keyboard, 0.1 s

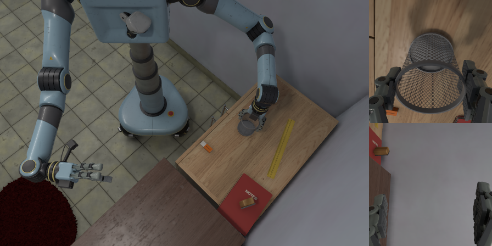R -235 809 157, 100 1 -8, 1 -100 0, 104. L 303 1070 449, -6 100 -7, 85 1 -52, 79. Camera 1139, 1 92 38, 100 -1 0

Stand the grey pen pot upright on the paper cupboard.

L> z22
